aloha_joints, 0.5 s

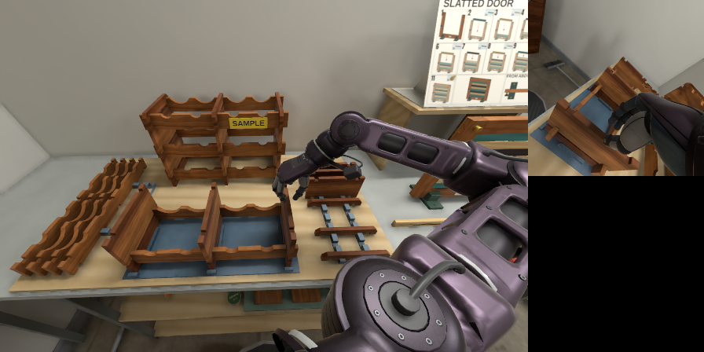R joints 86 108 -77 129 117 -64 -33, 302 -312 1000, 0 2 -100, 63 78 2, 15, tips 13 25 104, 20 53 105, 5 53 105, -8 34 55, -18 32 50. Torso joints 621. Base. Head -42 42. Camera 112 -59 1349, 55 -49 -67, -66 -75 0
[1.505, 1.890, -1.342, 2.255, 2.043, -1.121, -0.578, 0.19, 0.013, 0.025, 0.104, 0.020, 0.053, 0.105, 0.005, 0.053, 0.105, -0.008, 0.034, 0.055, -0.018, 0.032, 0.050, 0.621, 0.000, 0.000, 0.000, -0.727, 0.734]

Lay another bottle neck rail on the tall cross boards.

[1.517, 1.887, -1.339, 2.254, 2.045, -1.132, -0.569, 0.19, 0.013, 0.025, 0.104, 0.020, 0.053, 0.105, 0.005, 0.053, 0.105, -0.009, 0.034, 0.056, -0.017, 0.032, 0.049, 0.670, 0.000, 0.000, 0.000, -0.726, 0.734]
